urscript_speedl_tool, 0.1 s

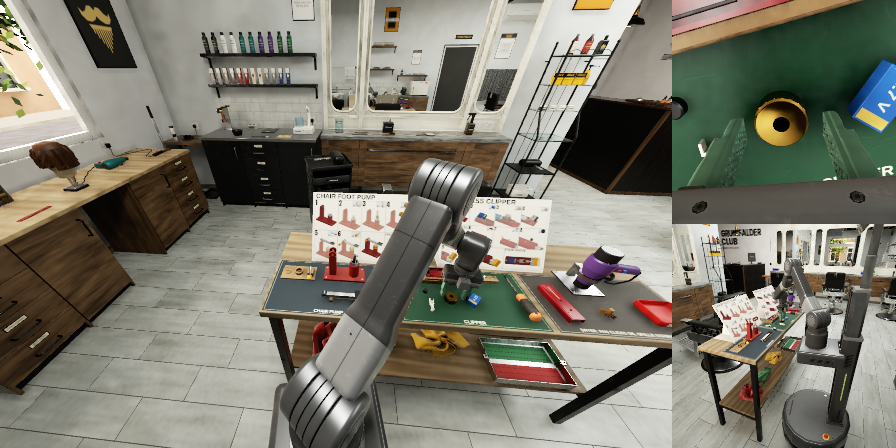R 420 668 516, 0 100 0, 97 0 -25, 58. Base. Camera 1551, 0 57 82, 100 0 0

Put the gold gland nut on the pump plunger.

speedl(in_tool([0.000, -0.010, 0.048, 0.00, 0.00, 0.00]), a=5)
rq_move(121)
set_base([0.000, 0.000, 0.00])
